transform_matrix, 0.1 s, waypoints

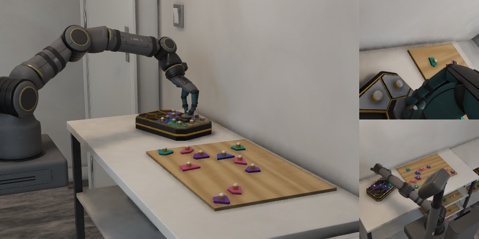R 608 91 77, 0 0 -100, 33 -94 0, 7, tips 12 25 105, 18 44 106, 4 45 105. Base. Camera -118 -1612 513, 36 90 -24, 93 -38 -1
matrix: 0.944 0.331 0.001 0.608 0.331 -0.944 0.000 0.091 0.001 0.001 -1.000 0.077; gripper: 0.007; thumb: 0.012 0.025 0.105; index: 0.018 0.044 0.106; middle: 0.004 0.045 0.105
base: 0.000 0.000 0.000

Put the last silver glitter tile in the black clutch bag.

matrix: 0.949 0.314 0.001 0.610 0.314 -0.949 -0.001 0.088 0.000 0.002 -1.000 0.058; gripper: 0.000; thumb: 0.012 0.031 0.103; index: 0.017 0.039 0.104; middle: 0.003 0.043 0.104
